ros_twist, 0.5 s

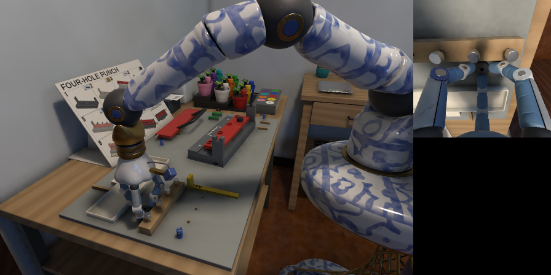R 579 260 33, -1 0 -100, 54 84 -1, 20, tips 0 -21 147, 18 11 146, -10 6 146. Base. Camera 262 648 453, 32 -83 -45, -94 -34 -3

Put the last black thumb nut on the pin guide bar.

twist: {linear: {x: -0.020, y: -0.068, z: 0.107}, angular: {x: 0.00, y: 0.00, z: 0.27}}
gripper: {position: 0.004}
thumb: {thumb_x: 0.000, thumb_y: 0.008, thumb_z: -0.004}
index: {index_x: -0.008, index_y: -0.006, index_z: -0.004}
middle: {middle_x: 0.008, middle_y: -0.006, middle_z: -0.006}
cmd_vel: {linear: {x: 0.000, y: 0.000}, angular: {z: 0.000}}
